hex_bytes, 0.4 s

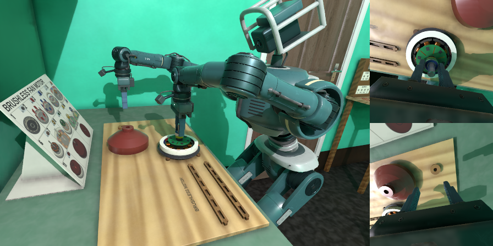R -254 291 910, 0 100 -1, -29 1 96, 60. L -3 335 740, 0 100 0, -31 0 95, 34. Base. Camera 431, 2 38 93, 100 -5 0

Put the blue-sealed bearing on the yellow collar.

800800800800800800738800800800800800800976800800800
